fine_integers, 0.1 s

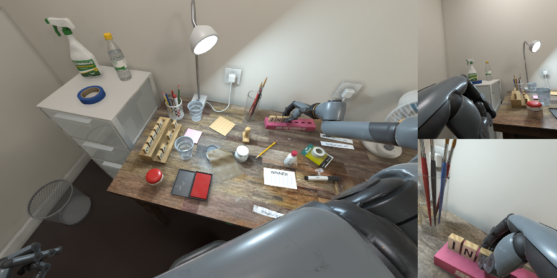R 522 -601 57, 24 28 -93, 90 -42 11, 8, tips 17 34 123, 24 58 124, 6 58 125, -14 43 56. L 295 317 135, 42 -64 -64, -84 -1 -55, 0, tips 24 -44 81, 23 -47 124, 6 -44 75, -13 -40 67. Base. Head -22 52. Camera 120 -28 637, 57 -23 -79, -38 -93 0
52183,-60065,5664,-25029,-16360,-5530,750,1738,3365,12349,2447,5778,12442,560,5753,12513,-1360,4326,5620,29538,31705,13488,17519,-21562,12868,0,2363,-4357,8073,2350,-4734,12385,560,-4385,7534,-1312,-4039,6663,0,0,0,-3847,9064

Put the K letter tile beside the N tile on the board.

52186,-60070,5551,-25022,-16369,-5531,779,1738,3265,12348,2447,5878,12442,560,5853,12513,-1349,4330,5612,29537,31696,13487,17522,-21563,12865,0,2379,-4377,7997,2324,-4728,12372,560,-4422,7546,-1310,-4040,6654,-1,-8,-1,-3845,9065
